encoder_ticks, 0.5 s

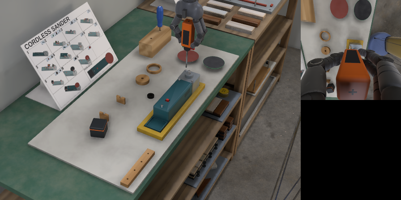R joints 98 59 -113 124 -74 -5 -9, 587 -345 232, -1 0 -100, -95 30 1, 35, tips 0 -28 176, 15 29 178, -15 30 177. Torso joints 929. Base. Camera 438 1167 1158, 15 -76 -63, -98 -19 0
3160,2720,763,3461,1202,1986,1945,35,0,-28,176,15,29,178,-15,30,177,929,0,0,2048

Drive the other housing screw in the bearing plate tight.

3227,2695,726,3499,1206,2018,2001,20,0,6,161,15,1,167,-15,3,168,925,0,0,2048
